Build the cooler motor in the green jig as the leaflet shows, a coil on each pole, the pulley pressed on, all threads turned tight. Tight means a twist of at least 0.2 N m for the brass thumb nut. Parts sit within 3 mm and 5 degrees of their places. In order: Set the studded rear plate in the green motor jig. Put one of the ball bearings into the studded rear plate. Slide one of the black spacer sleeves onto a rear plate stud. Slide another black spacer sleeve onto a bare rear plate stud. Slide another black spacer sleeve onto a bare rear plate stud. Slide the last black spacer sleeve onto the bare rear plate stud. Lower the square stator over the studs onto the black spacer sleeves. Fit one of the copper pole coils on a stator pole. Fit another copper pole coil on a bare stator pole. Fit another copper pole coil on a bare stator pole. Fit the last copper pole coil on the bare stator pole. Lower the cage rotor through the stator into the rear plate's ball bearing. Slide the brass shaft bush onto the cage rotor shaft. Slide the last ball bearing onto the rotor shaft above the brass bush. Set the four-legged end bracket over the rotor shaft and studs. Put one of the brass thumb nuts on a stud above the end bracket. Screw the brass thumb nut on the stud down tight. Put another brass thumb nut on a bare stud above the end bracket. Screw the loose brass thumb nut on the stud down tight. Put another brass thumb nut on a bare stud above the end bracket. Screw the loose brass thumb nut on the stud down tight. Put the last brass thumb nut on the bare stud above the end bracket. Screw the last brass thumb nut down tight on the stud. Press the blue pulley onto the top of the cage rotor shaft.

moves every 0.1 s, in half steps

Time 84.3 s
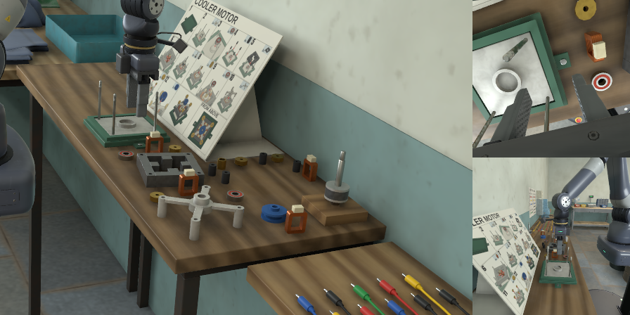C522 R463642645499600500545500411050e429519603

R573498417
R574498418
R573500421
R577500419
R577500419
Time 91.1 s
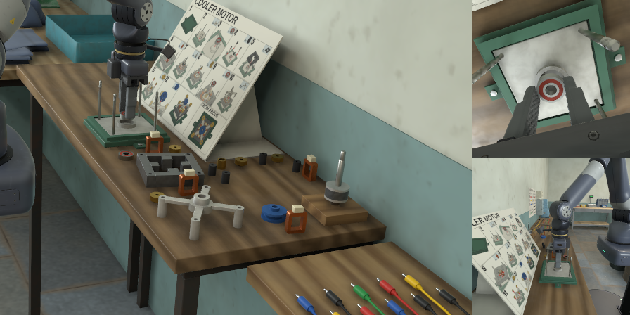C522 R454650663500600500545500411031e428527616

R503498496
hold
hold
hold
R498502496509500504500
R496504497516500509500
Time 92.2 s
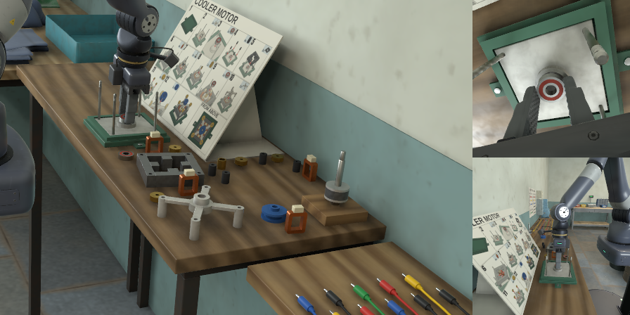C522 R454652663493599512545514412031e430526613

R502502492
R502502495494500497500
R501500497485500494500
R500500500482500492500
R500502500485500490500
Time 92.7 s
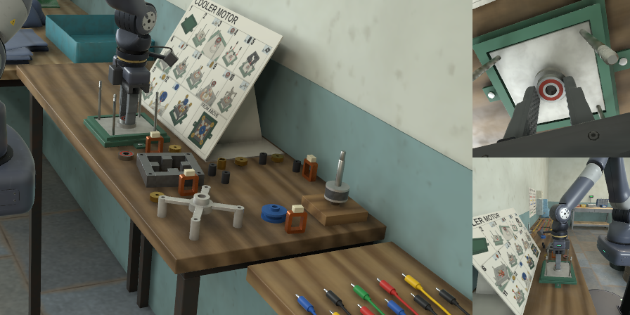C522 R455653662497600503545505411031e429527616

R499502498492500493500
R497502499
hold
R499500498
hold
hold
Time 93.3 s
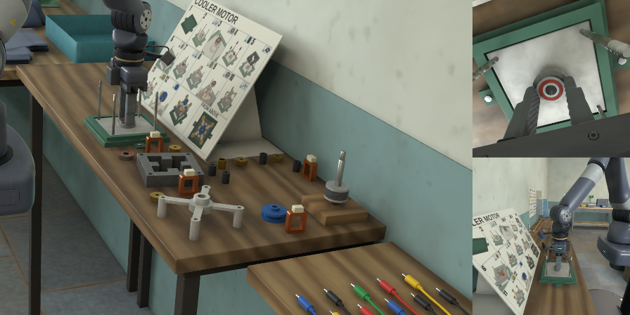C522 R454653662500600500545500411031e429528617

R499498498500500500510
hold
hold
hold
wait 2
R501480497
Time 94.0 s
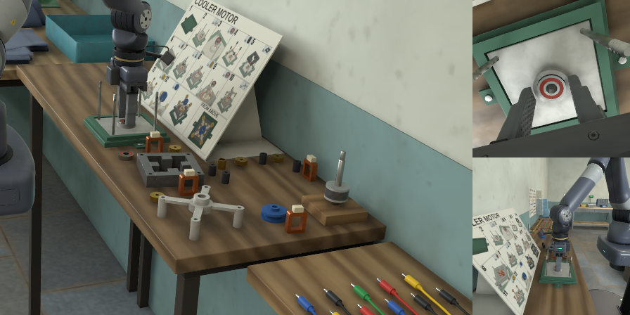C522 R454653662500600499545500411041e429528617

R502458495
R507438480500504500500
R517432461500508500493
R529450436501510502500
R541472416500512500500
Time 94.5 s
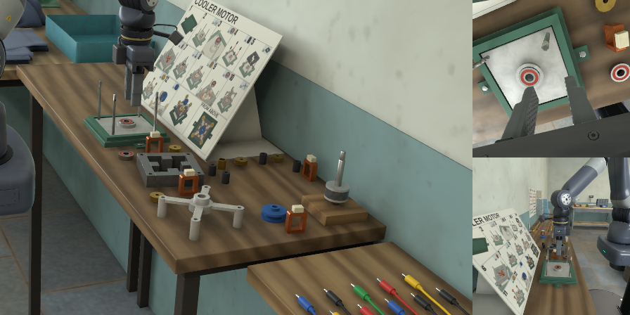C522 R459639652499600500540500408034e426520606

R548492410500514500500
R553502409500516500500
R558506414498516501500
R565506419497516499500
R571506427499514498500
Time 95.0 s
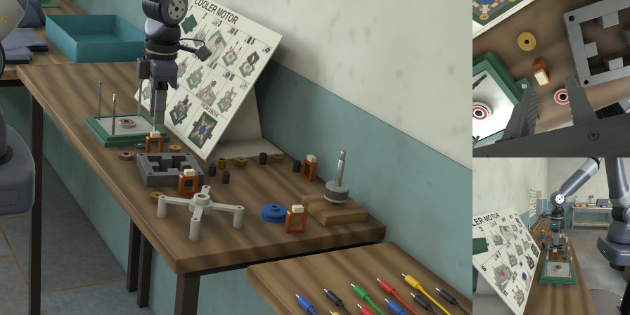C522 R475640630499600500526500403034e432518595

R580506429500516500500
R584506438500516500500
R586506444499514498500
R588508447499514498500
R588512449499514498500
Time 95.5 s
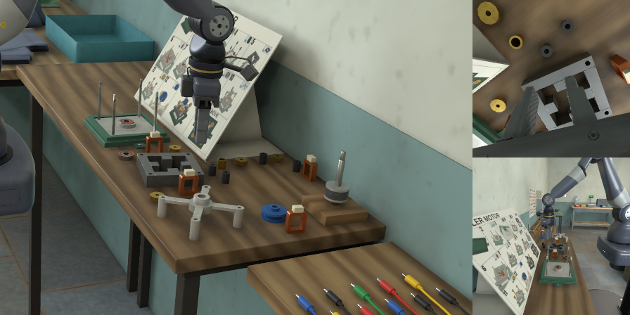C522 R499642614499600500512500401034e445522589

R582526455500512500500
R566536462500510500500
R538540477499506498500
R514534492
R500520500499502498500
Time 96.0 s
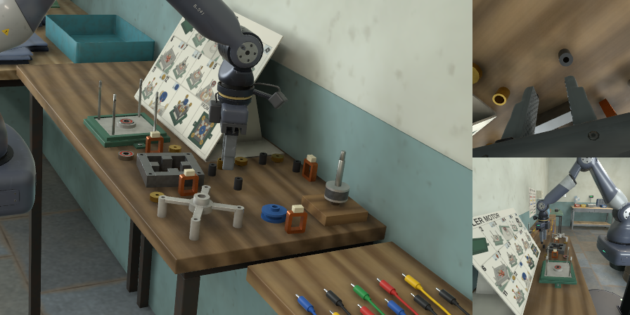C522 R511651608499600500506500400034e457531587

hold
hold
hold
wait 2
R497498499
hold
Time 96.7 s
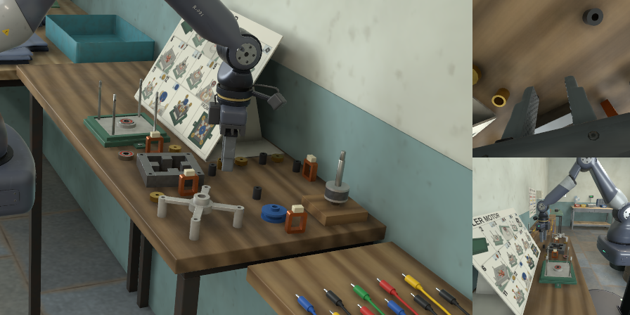C522 R510652608499600500505500400034e457531588

hold
R496490500500494500500
R495480503500486500500
R491474509500478500500
R486474517500472500500
R479480523500468500500
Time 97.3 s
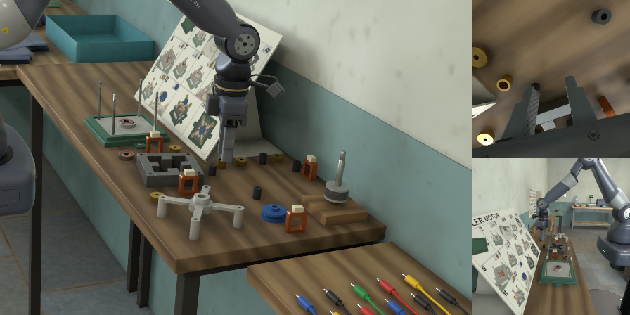C522 R509647610499600500520500402034e454528588

R475490525500466500500
R477506524501468502500
R481518520501474502500
R489526513500482500500
R496526505
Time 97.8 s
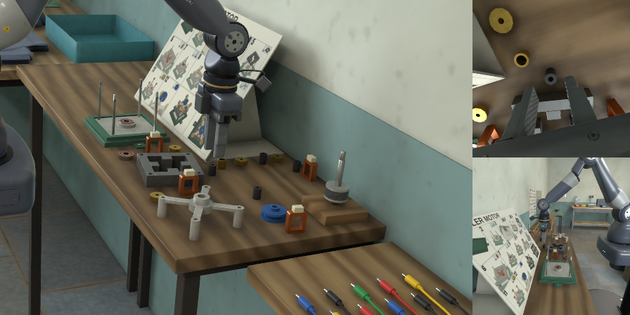C522 R504649616499600500545500411034e453528591

R499516498502498499500
hold
R499500498
hold
hold
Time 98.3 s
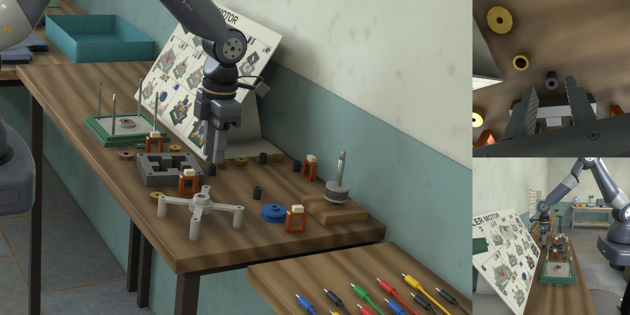C522 R503652616499600500546500411034e454530592

R499498498
R499504498
R499518498
R499526498
R499526498
R499516498
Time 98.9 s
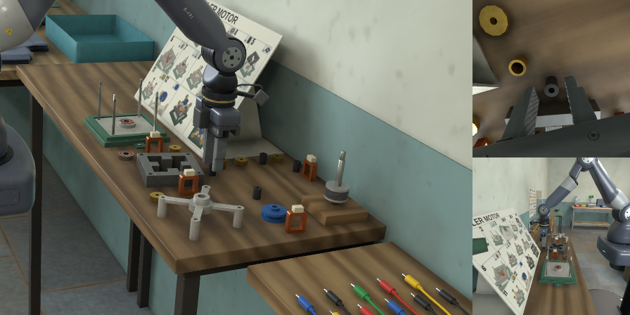C522 R504656616499600500546500411034e456532593

hold
R499500498
hold
hold
R499498498500500500466
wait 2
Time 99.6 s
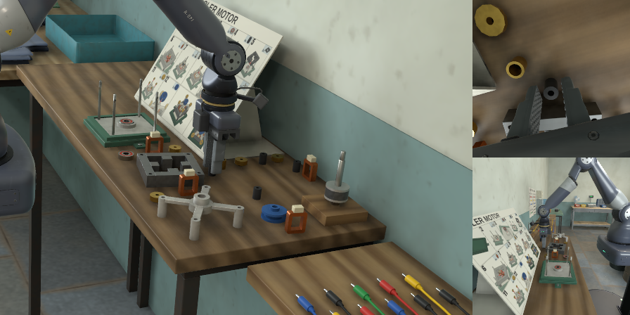C522 R503657616499600500546500411021e457533593

hold
hold
hold
R500488500
R498470501
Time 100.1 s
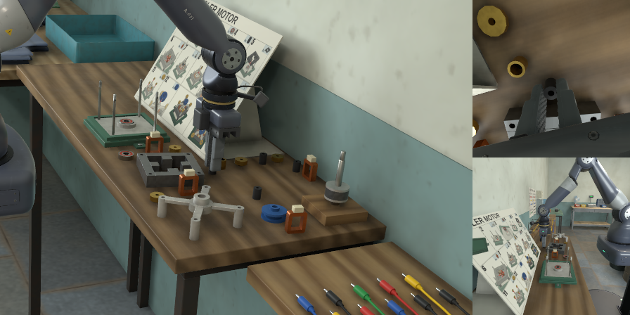C522 R504656616499600500546500411015e456532593

R492448507
R485426518
R472418536
R459426554
R451440568
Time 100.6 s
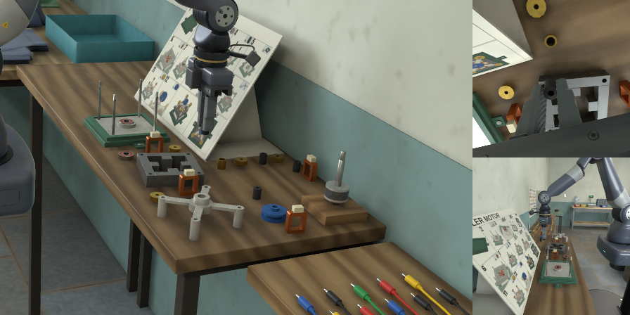C522 R497637626500600500546500411015e445523592

R447452575
R444462576
R443468579
R444470581
R443470579
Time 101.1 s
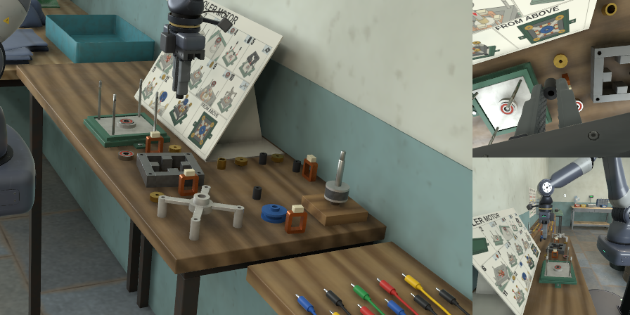C522 R482628647500600500546500411015e434520599

R441470580
R441472580
R441474580
R442478582
R445492578
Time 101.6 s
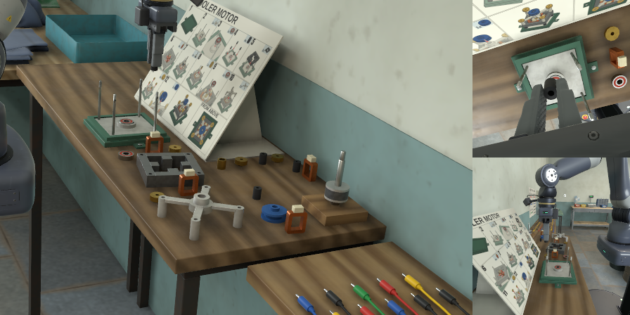C522 R466621670500600500546500411015e426521607

R450514571
R463530550
R482534521
R496526502
R501512497
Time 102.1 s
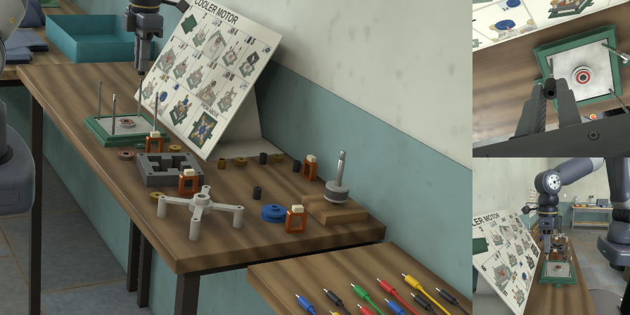C522 R459628679499600500546500411015e425525615

hold
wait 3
R500498496
R502498495
hold
hold
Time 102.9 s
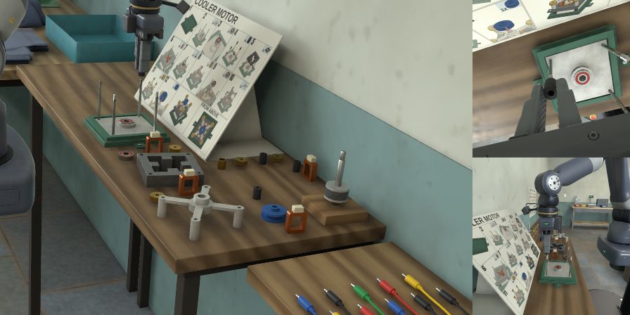C522 R460628678499600500546500411015e426525615

hold
R499506498
R499514498
R499514498
R499512498
R499512498
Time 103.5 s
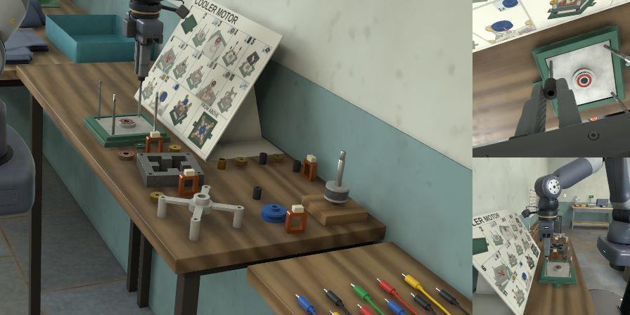C522 R459631679499600500546500411015e426526616

R499510498
R501506497
hold
hold
hold
R498516496
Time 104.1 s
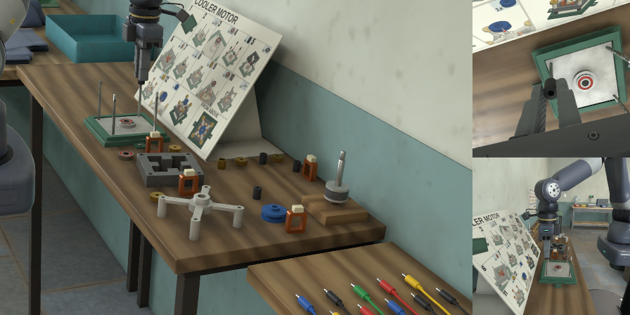C522 R460633679499600500546500411015e427527617

R498538496
R499556498
R499562498
R499558498
R501550497
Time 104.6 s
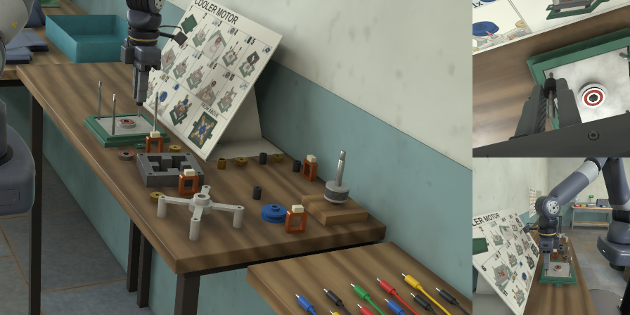C522 R459647679499600499546500411015e429533623

R501536497
R501520497
R499506498
hold
hold
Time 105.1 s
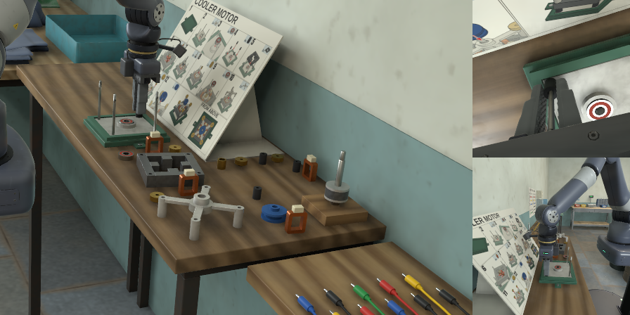C522 R459653679499600500546500411015e431536625

hold
R499498498500500500513
hold
hold
hold
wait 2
